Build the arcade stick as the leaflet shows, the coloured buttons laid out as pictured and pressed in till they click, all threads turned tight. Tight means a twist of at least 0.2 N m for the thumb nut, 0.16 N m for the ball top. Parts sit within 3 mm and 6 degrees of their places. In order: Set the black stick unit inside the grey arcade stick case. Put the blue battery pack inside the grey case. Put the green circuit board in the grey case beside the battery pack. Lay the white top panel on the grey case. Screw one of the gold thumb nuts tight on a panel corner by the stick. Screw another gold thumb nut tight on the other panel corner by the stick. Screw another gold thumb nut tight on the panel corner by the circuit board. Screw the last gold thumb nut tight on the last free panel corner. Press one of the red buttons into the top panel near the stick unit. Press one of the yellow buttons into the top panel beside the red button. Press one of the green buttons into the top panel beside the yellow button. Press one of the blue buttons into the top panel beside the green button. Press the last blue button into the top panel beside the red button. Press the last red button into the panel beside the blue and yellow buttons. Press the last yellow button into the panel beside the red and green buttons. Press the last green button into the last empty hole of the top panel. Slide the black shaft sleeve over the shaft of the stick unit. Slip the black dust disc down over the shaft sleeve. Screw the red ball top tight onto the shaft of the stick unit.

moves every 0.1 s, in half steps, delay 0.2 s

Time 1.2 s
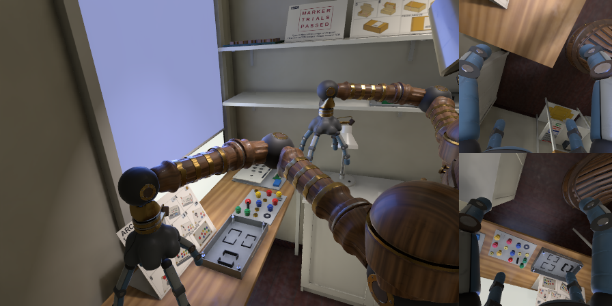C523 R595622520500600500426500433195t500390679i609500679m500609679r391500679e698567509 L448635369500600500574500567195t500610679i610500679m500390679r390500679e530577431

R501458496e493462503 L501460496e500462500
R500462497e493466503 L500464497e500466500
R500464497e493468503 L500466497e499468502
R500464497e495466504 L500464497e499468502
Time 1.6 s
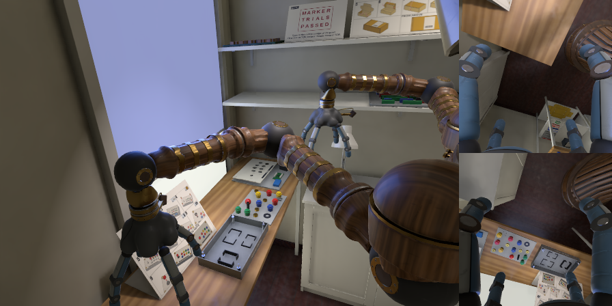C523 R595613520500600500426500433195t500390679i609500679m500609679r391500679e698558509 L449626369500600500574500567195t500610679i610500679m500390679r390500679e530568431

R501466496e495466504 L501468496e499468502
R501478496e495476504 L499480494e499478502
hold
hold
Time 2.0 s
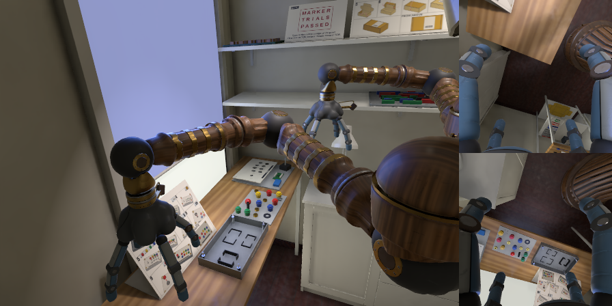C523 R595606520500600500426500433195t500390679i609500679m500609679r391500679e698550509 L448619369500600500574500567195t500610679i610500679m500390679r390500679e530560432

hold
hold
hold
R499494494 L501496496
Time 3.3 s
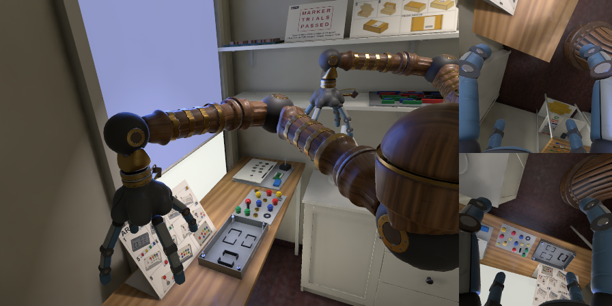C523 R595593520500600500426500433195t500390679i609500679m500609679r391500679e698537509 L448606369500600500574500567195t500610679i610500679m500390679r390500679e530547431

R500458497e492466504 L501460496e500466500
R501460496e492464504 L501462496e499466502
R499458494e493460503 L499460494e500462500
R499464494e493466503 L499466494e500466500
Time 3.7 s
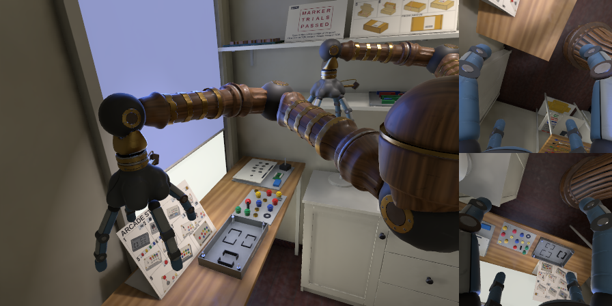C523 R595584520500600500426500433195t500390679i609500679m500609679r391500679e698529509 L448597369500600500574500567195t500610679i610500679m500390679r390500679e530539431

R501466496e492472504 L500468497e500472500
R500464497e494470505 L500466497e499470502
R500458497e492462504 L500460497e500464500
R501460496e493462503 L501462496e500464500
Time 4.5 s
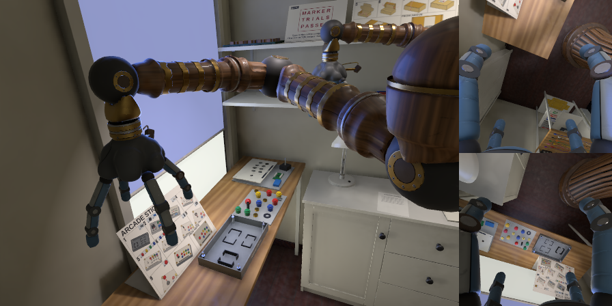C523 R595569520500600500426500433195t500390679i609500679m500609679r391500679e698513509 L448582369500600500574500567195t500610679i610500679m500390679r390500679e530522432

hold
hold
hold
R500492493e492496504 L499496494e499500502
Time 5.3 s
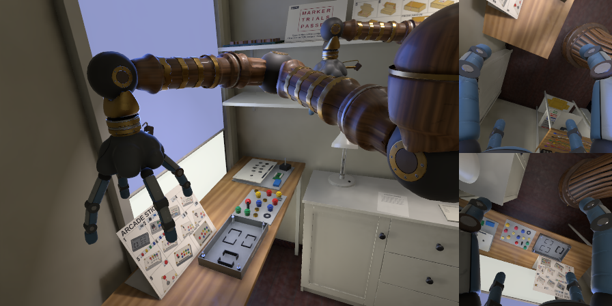C523 R595567520500600500426500433195t500390679i609500679m500609679r391500679e698510509 L448580369500600500574500567195t500610679i610500679m500390679r390500679e530520432

R501444496e490454503 L501446496e500456500
R499448494e490456503 L499448494e500456500
R499456494e492462504 L498458496e500462500
R501460496e492464504 L500462497e500464500
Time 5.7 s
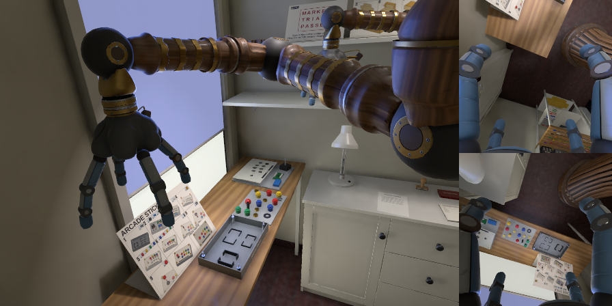C523 R595557520500600500426500433195t500390679i609500679m500609679r391500679e698501509 L449570369500600500574500567195t500610679i610500679m500390679r390500679e530511431

R500460497e493462503 L500460497e500464500
R500460497e493464503 L501462496e500466500
R501462496e492468504 L501466496e499468502
R502456494e492462504 L499458494e499464502
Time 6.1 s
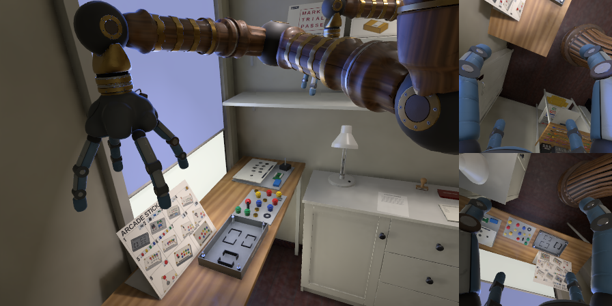C523 R595548520500600500426500433195t500390679i609500679m500609679r391500679e698492509 L448560369500600500574500567195t500610679i610500679m500390679r390500679e530502431

R499456494e492458504 L499456494e500460500
R499456494e492460504 L501458496e500460500
R499456494e492462504 L501458496e500462500
R501460496e493464503 L501462496e500464500
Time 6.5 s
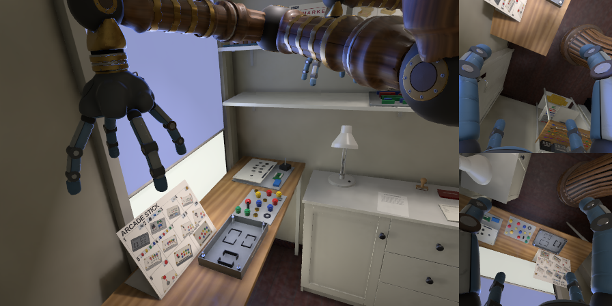C523 R595539520500600500426500433195t500390679i609500679m500609679r391500679e698483509 L448552369500600500574500567195t500610679i610500679m500390679r390500679e530493431

R501472496e494470505 L501474496e499472502
R501486496e494484505 L501486496e500484500
hold
hold
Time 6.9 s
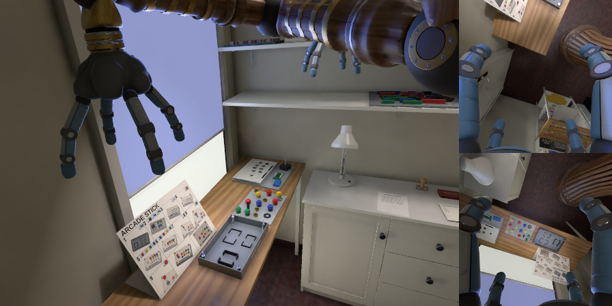C523 R595531520500600500426500433195t500390679i609500679m500609679r391500679e698475509 L448544369500600500574500567195t500610679i610500679m500390679r390500679e530485432

L498498496
hold
hold
R499490494e492496504 L501494496e500498500
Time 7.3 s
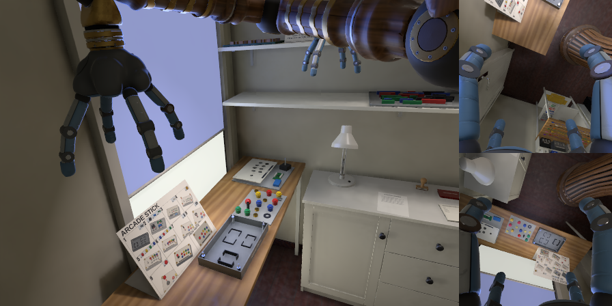C523 R595531520500600500426500433195t500390679i609500679m500609679r391500679e698474509 L448544369500600500574500567195t500610679i610500679m500390679r390500679e530484432

R501478496e492484504 L501480496e500486500
R501464496e492468504 L501466496e500470500
R501452496e492458504 L501454496e500460500
R499444494e490454503 L501446496e500454500
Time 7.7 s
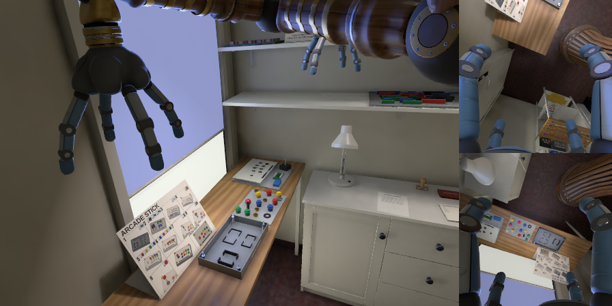C523 R595529520500600500426500433195t500390679i609500679m500609679r391500679e698472509 L448542369500600500574500567195t500610679i610500679m500390679r390500679e530482432

R499446494e490456503 L499448494e498458499
R499452494e490460503 L499454494e498460499
R501460496e492464504 L499460494e500464500
R501462496e492464504 L500462497e500466500
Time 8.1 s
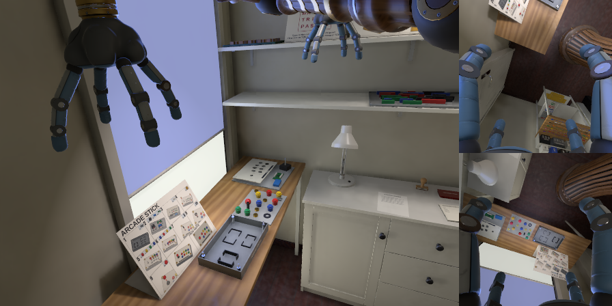C523 R595518520500600500426500433195t500390679i609500679m500609679r391500679e698462509 L448531369500600500574500567195t500610679i610500679m500390679r390500679e530472431

R501460496e492464504 L501462496e500466500
R501460496e492464504 L501462496e500466500
R499468494e492468504 L499470494e499468502
R499484494e492482504 L499486494e499482502
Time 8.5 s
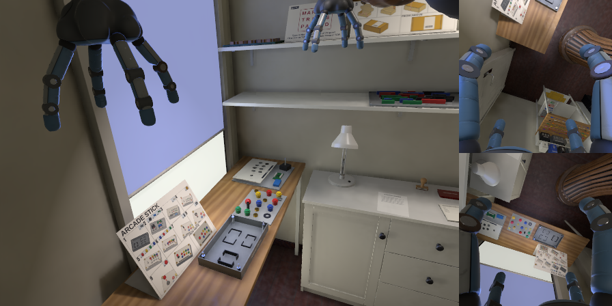C523 R595510520500600500426500433195t500390679i609500679m500609679r391500679e698454509 L448522369500600500574500567195t500610679i610500679m500390679r390500679e530464431

hold
L501500496
hold
hold
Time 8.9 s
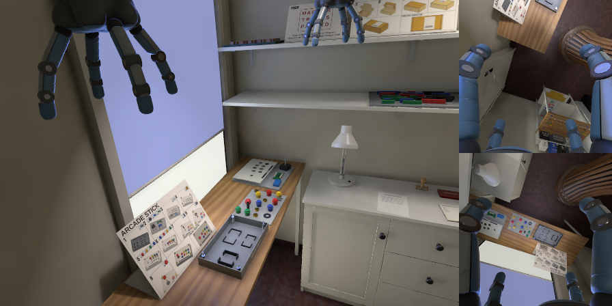C523 R595506520500600500426500433195t500390679i609500679m500609679r391500679e698449509 L448519369500600500574500567195t500610679i610500679m500390679r390500679e530459432

R502492494t500502500i499500500m500499500r501500500
R502488494t500507500i493500500m500493500r507500500
Rt500512500i488500500m500488500r512500500
R499494494t500511500i489500500m500489500r511500500
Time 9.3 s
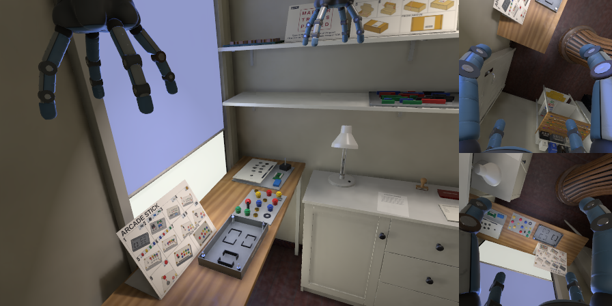C523 R595506520500600500426500433195t500391679i609500679m500609679r391500679e698449509 L448518369500600500574500567195t500610679i610500679m500390679r390500679e530459432

Rt500508500i489500500m500489500r511500500
Rt500505500i489500500m500489500r511500500
Rt500504500i489500500m500489500r511500500
Rt500506500i489500500m500489500r511500500
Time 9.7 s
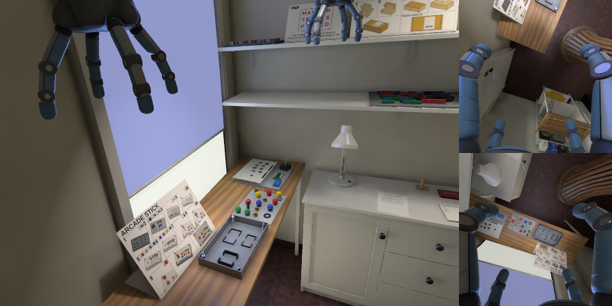C523 R595504520500600500426500433171t500404679i595500679m500595679r405500679e698448509 L448518369500600500574500567195t500610679i610500679m500390679r390500679e530459432

R500496493t500507500i489500500m500489500r511500500
R501496491t500508500i489500500m500489500r511500500
R501496491t500509500i489500500m500489500r511500500
Rt500509500i489500500m500489500r511500500
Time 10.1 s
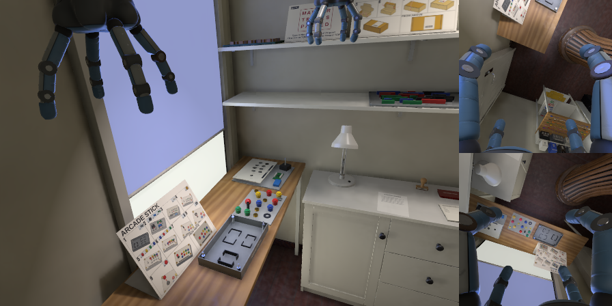C523 R595504520500600500426500433150t500412679i581500679m500581679r419500679e698448509 L448518369500600500574500567195t500610679i610500679m500390679r390500679e530459432

Rt500509500i488500500m500488500r512500500
Rt500509500i488500500m500488500r512500500
Rt500509500i488500500m500488500r512500500
R499498494t500511500i488500500m500488500r512500500
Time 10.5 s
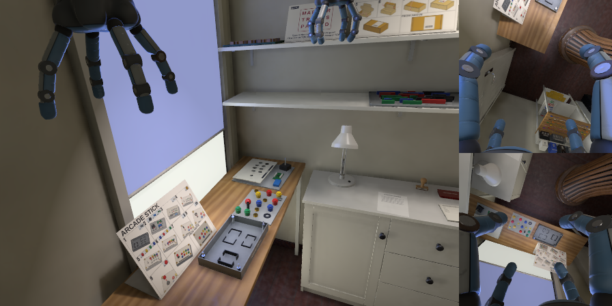C523 R595504519500600500426500433125t500423679i568500679m500568679r432500679e698448509 L448518369500600500574500567195t500610679i610500679m500390679r390500679e530459432

R496496495t500512500i487500500m500487500r513500500
R494496495502498501500t500512500i494500500m500494500r506500500
R490496493502498504500t500513500i494500500m500494500r506500500
R487496493501498506500i498500499m500498499r502500499e489518509
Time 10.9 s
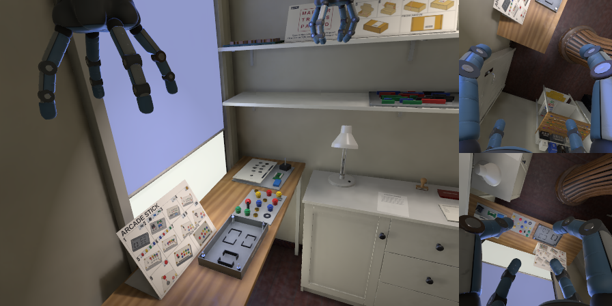C523 R595504519500600500426500433097t500436679i553500679m500553679r447500679e698448509 L448518369500600500574500567195t500610679i610500679m500390679r390500679e530459432

R485494494501496506500t500508498i485500496m500485496r515500496e486524512
R482494494503496507500t500503500i499500500m500499500r501500500e485522511
R479492495503496507500t500506499i494500499m500494499r506500499e482522512
R476492495503496507500t500501501i506500502m500506502r494500502e481528513
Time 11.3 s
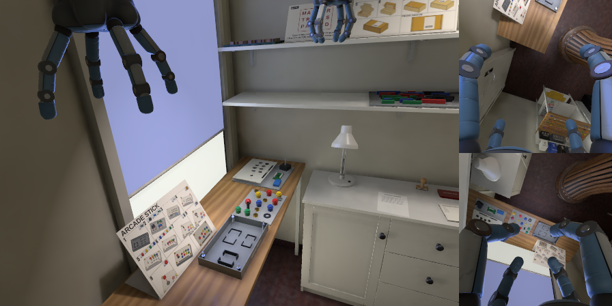C523 R592504519497600500427498431077t500449679i546500678m500546678r454500678e697451510 L448518369500600500574500567195t500610679i610500679m500390679r390500679e530459432

R474490496503496510500i504500501m500504501r496500501e481532513
R470490493505496511500e481536513
R469490492503496512500e476534512
R469488492503494512500e476536512
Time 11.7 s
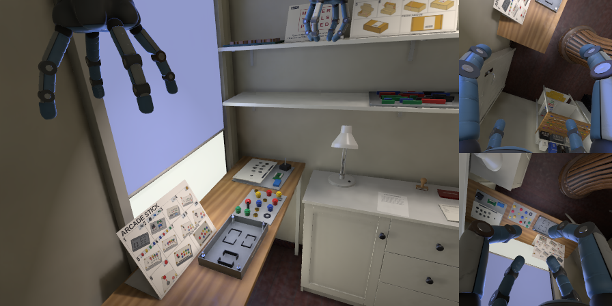C523 R587502519491600502430495429073t500453679i546500679m500546679r454500679e695456512 L448518369500600500574500567195t500610679i610500679m500390679r390500679e530459432

R467486494503494512500e473540513
R465484494502496514500e473546513
R463484493504496515500e472546512
R463484493504496515500e472552512
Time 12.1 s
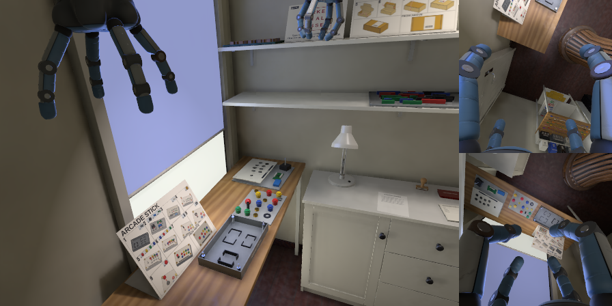C523 R579500519482598504433491426075t500452679i547500679m500547679r453500679e691464515 L448518369500600500574500567195t500610679i610500679m500390679r390500679e530459432

R464484496503496517500e467556511
R464484496502498518500e473556507
R464484496503498520500e467556505
R465478497503498520500e465558504
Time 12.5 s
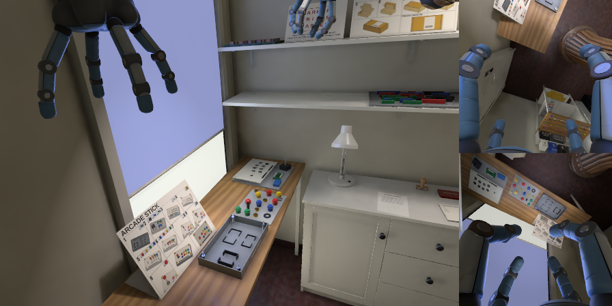C523 R571496519470595505437485424075t500452679i547500679m500547679r453500679e686474517 L448518369500600500574500567195t500610679i610500679m500390679r390500679e530458432

R467480498502500518500e463562503
R467484501502500518500e460566501
R469484502500502520500e462564498
R470484503500504520500e462566495
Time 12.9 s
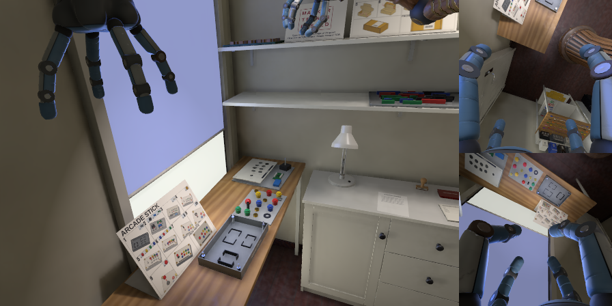C523 R563493520457590506440477423075t500452679i547500679m500547679r453500679e679487518 L448518369500600500574500567195t500610679i610500679m500390679r390500679e530459432

R474486506500504520500e460570491
R477488508498504520500e462570488
R479492509498506520500e462568485
R482496512497508518500e457572481
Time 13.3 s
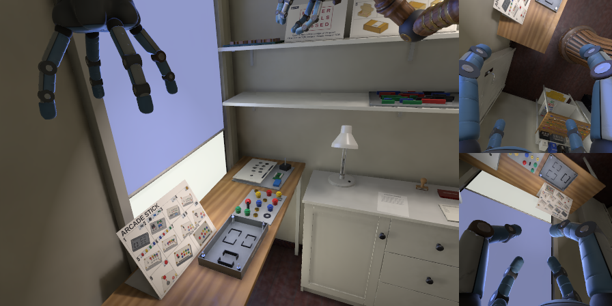C523 R556489522444583507443468424075t500452679i547500679m500547679r453500679e671501517 L448518369500600500574500567195t500610679i610500679m500390679r390500679e530459432

R485500514497510518500e455572477
R486504517496510516500e457572474
R490506517497506518500e459570471
R497508515501502516500e460570466
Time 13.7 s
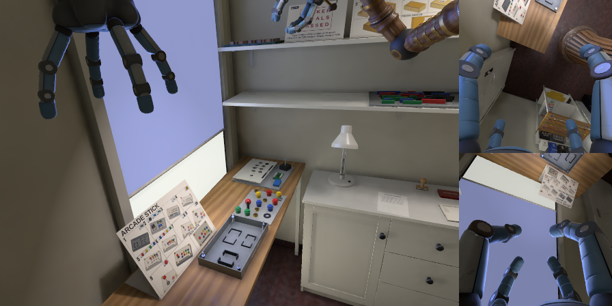C523 R551488526434574508444458428075t500452679i547500679m500547679r453500679e663516513 L448518369500600500574500567195t500610679i610500679m500390679r390500679e530459432

R502510511507498515500e456570461
R504508508514492515500e454568457
R508510506522486514500e454566455
R516514504526484511500e453564452
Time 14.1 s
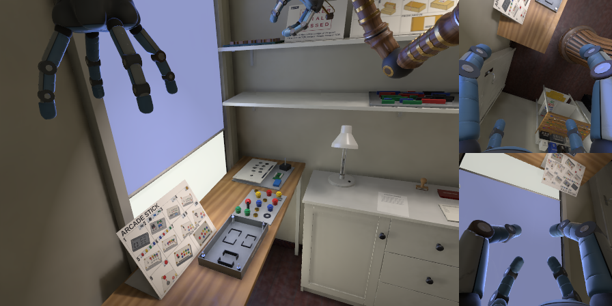C523 R550490530425566509449452429075t500452679i547500679m500547679r453500679e655532506 L448518369500600500574500567195t500610679i610500679m500390679r390500679e530459432

R521522505527484507500e457560450
R523532506528486505500e461558448
R527540507526488504500e465558443
R533550506526488501500e469556441
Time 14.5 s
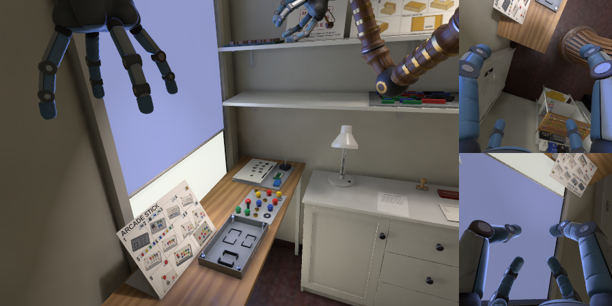C523 R553493533419557510462461416075t500452679i547500679m500547679r453500679e646546495 L448518369500600500574500567195t500610679i610500679m500390679r390500679e530459432

R537558507526490499500e476552438
R541570508520492497500e481552437
R549584511511498495500e488550435
R560600516497506493500e497548436
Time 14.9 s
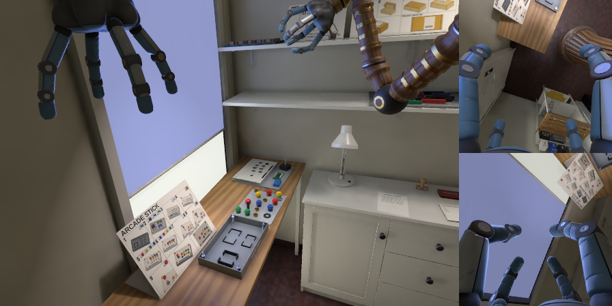C523 R560504535417554513471478407075t500452679i547500679m500547679r453500679e640559482 L448518369500600500574500567195t500610679i610500679m500390679r390500679e530459432

R569614520483514493500e507544439
R576626520470520491500e516540440
R583634515460526491500e519536442
R585642509454530492500e520534441
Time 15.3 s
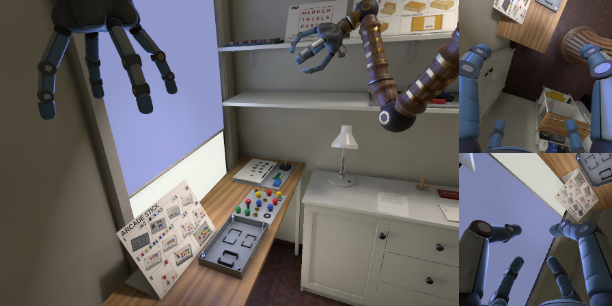C523 R573526539419557515468478408075t500452679i547500679m500547679r453500679e640570467 L448518369500600500574500567195t500610679i610500679m500390679r390500679e530459432

R582656502449536488500e518532441
R562664496441542482500e508524444
R527654493443544476500e493516458
R496624495454542475500e481506474
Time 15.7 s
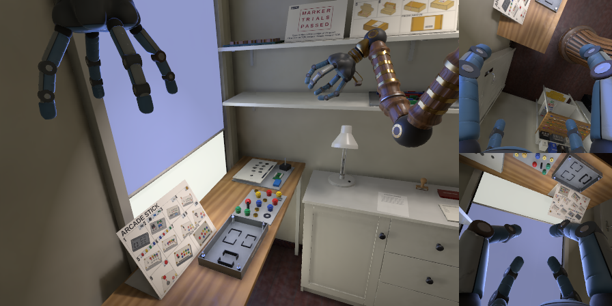C523 R591559542425566511447452430075t500452679i547500679m500547679r453500679e644578453 L448518369500600500574500567195t500610679i610500679m500390679r390500679e530459432

R476598495465536473500e476502485
R471584492471532472500e474500491
R475578490475532472500e476500492
R479572488479530475500e477500491
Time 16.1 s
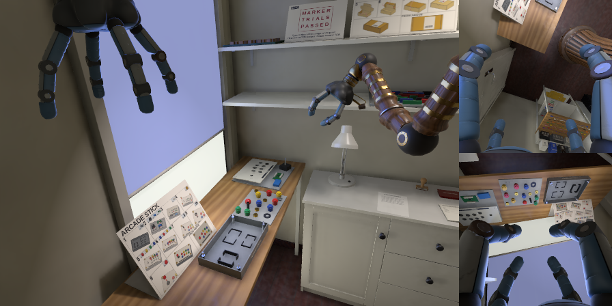C523 R594589541440580505423444470075t500452679i547500679m500547679r453500679e642581445 L448518369500600500574500567195t500610679i610500679m500390679r390500679e530459432

R482566484483528476500e480498490
R486562482486526475500e480498490
R490560483488526476500e480498493
R491556481489524477500e480500493
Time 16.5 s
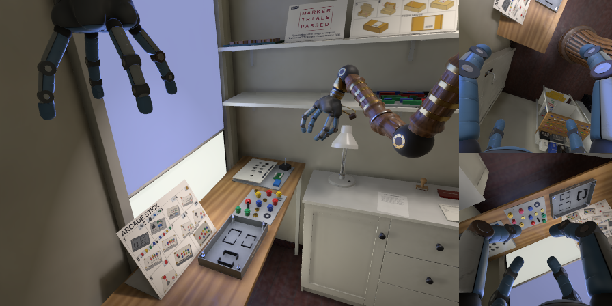C523 R589606539457590501410457499075t500452679i547500679m500547679r453500679e638581442 L448518369500600500574500567195t500610679i610500679m500390679r390500679e530459432

R491550481492522477500e483498493
R493546483495520479500e485498494
R496540482497518480500e485498494
R498536482496516482500e485498494
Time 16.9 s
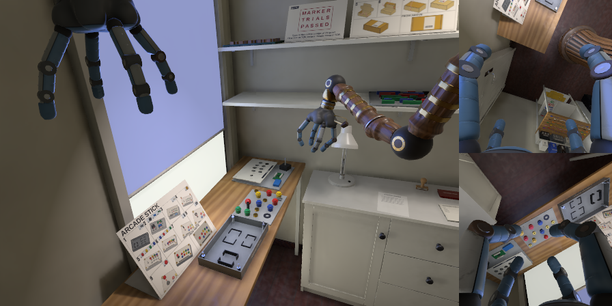C523 R588619536473596499405474519075t500452679i547500679m500547679r453500679e635581440 L448518369500600500574500567195t500610679i610500679m500390679r390500679e530459432

R499532484497514483500e485498497
R499530484499512484500e488498496
R501524486501512486500e488498496
R501520488501510488500e490498497
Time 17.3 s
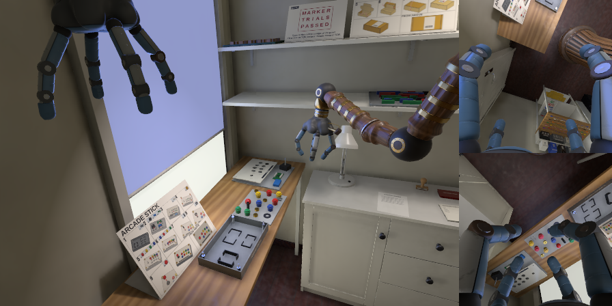C523 R587628533486599499406487532075t500452679i547500679m500547679r453500679e633581438 L448518369500600500574500567195t500610679i610500679m500390679r390500679e530459432

R501518488500508490500e490498500
R501514488501506491500e490498500
R501510491502506494500
R502508494501504496500
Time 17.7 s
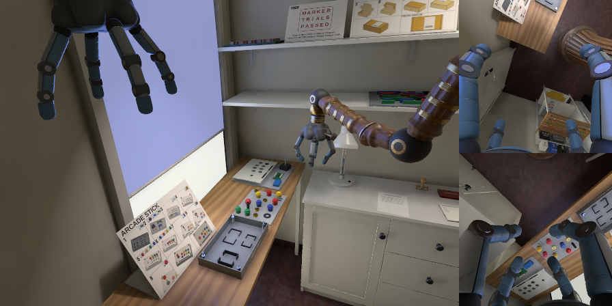C523 R588634530495600499408496539075t500452679i547500679m500547679r453500679e632582436 L448518369500600500574500567195t500610679i610500679m500390679r390500679e530459432

R502506494501502496500
R501502496500502497500
hold
hold
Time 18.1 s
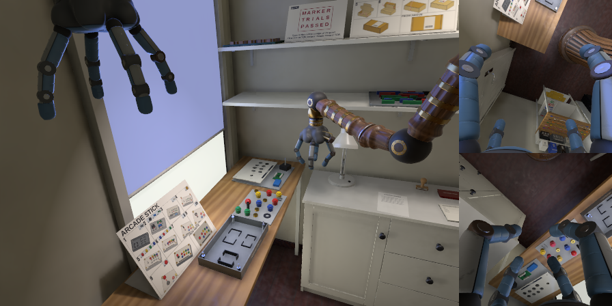C523 R588636529500600500409500542075t500452679i547500679m500547679r453500679e632582435 L448518369500600500574500567195t500610679i610500679m500390679r390500679e530459432

hold
hold
hold
R503498500
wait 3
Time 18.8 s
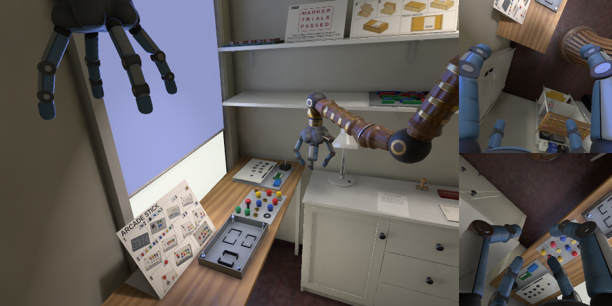C523 R588636529500600500410500543075t500452679i547500679m500547679r453500679e631582435 L448518369500600500574500567195t500610679i610500679m500390679r390500679e530459432

B501499501
B504497503
B509493505
B515489508
B520485512
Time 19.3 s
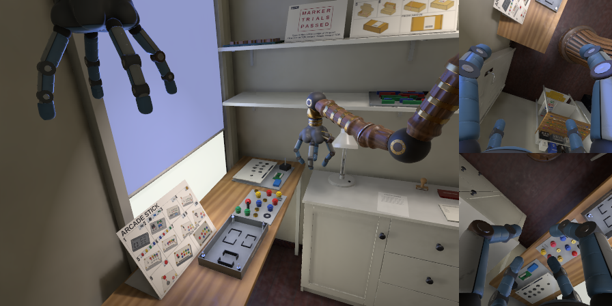C523 R587636530500600500409500542075t500452679i547500679m500547679r453500679e631582436 L448518369500600500574500567195t500610679i610500679m500390679r390500679e530459432

R501502506500500500500 B524482514
B528479516
B531476519
B534474521
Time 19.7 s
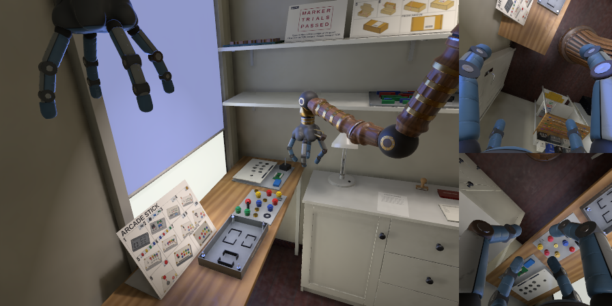C523 R580636539500600500408500539075t500452679i547500679m500547679r453500679e627581447 L446519373500600500572500570195t500610679i610500679m500390679r390500679e526459439

B537472522
B540471524
B542469525
R500500500 B544468526
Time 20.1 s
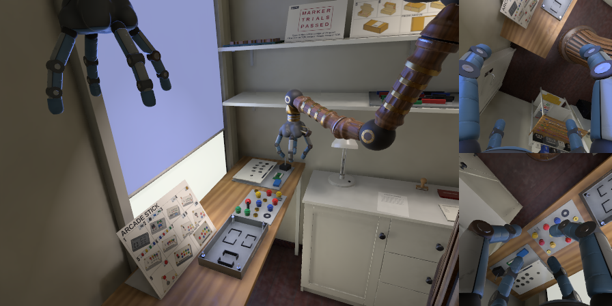C523 R567636554500600500406500534075t500452679i547500679m500547679r453500679e620582465 L444518381500600500567500574195t500610679i610500679m500390679r390500679e519459451

B544467526
B544468526
B544468526
B543468525
